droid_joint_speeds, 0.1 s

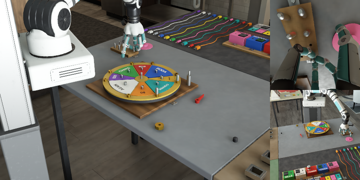R joints -43 67 63 0 50 88, 559 460 22, 0 0 -100, 71 -71 0, 7, tips 0 -12 133, 89 -29 145, 5 6 131, -8 11 134, -89 -29 145. Torso joints 733. Base. Camera -122 -1047 725, 36 79 -50, 91 -42 -2

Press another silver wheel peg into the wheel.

[0.00, 0.00, 0.00, 0.00, 0.00, 0.00, 0.95, 0.000, 0.000, 0.000, 0.000, 0.000, 0.000, 0.010, 0.000, 0.000, -0.011, 0.000, 0.003, 0.000, 0.000, 0.000, 0.000, 0.000, 0.000, 0.00]
